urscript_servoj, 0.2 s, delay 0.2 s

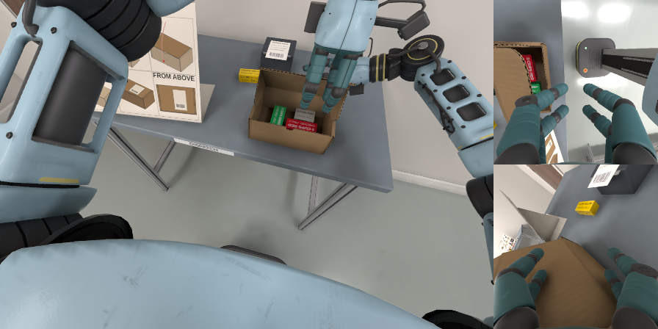R joints 71 32 -62 65 -61 64 -99, 618 -53 941, 13 86 -49, 52 -48 -70, 90, tips 18 -53 131, 19 53 131, -19 53 131, -19 -54 131. L joints 113 5 -85 73 -59 107 -108, 404 -38 1061, -19 1 -98, -98 3 19, 21, tips 19 18 131, 19 -19 131, -19 -18 131, -19 19 131. Torso joints 601. Base. Head 14 60. Camera 119 15 1284, 48 13 -87, 25 -97 0
servoj([1.2324, 0.5522, -1.0832, 1.1296, -1.0629, 1.1206, -1.7334]) # right
rq_move(50) # right
set_thumb([0.018, -0.053, 0.131]) # right
set_index([0.019, 0.053, 0.131]) # right
set_middle([-0.019, 0.053, 0.131]) # right
set_ring([-0.019, -0.054, 0.131]) # right
servoj([1.9720, 0.0855, -1.4748, 1.2724, -1.0382, 1.8652, -1.8798]) # left
rq_move(208) # left
set_thumb([0.019, 0.018, 0.131]) # left
set_index([0.019, -0.019, 0.131]) # left
set_middle([-0.019, -0.018, 0.131]) # left
set_ring([-0.019, 0.019, 0.131]) # left
set_torso([0.601])
set_base([0.000, 0.000, 0.0000])
set_head([0.2505, 1.0454])

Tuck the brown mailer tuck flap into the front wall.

servoj([1.2289, 0.5548, -1.0813, 1.1326, -1.0618, 1.1216, -1.7428]) # right
set_thumb([0.019, -0.053, 0.131]) # right
set_ring([-0.019, -0.050, 0.131]) # right
servoj([1.9664, 0.0696, -1.4809, 1.2255, -1.0290, 1.8792, -1.9013]) # left
set_middle([-0.019, -0.019, 0.130]) # left
set_ring([-0.019, 0.020, 0.131]) # left
set_base([0.000, 0.000, 0.0002])
